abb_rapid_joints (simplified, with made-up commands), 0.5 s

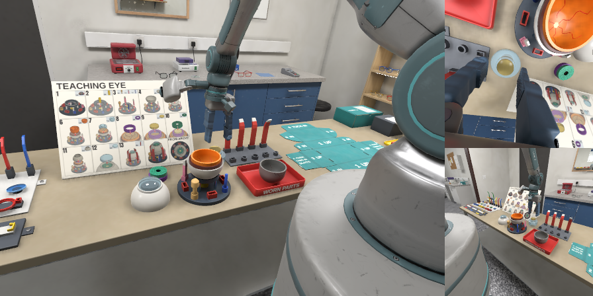R joints -1 53 91 9 36 -5, 630 35 120, -1 9 -100, 1 100 9, 56. Torso joints 370. Base. Camera -77 342 481, 79 -40 -46, -41 -91 8
MoveAbsJ [-1.2,52.8,91.4,8.6,36.4,-5.0], v10, fine, tool0;
g_MoveTo 55.6;
Set_torso [370.3];
Set_base [0.0,0.0,0.0];

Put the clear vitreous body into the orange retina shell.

MoveAbsJ [-1.0,55.9,89.1,9.3,35.2,-5.9], v50, fine, tool0;
Set_base [0.2,-0.2,0.0];
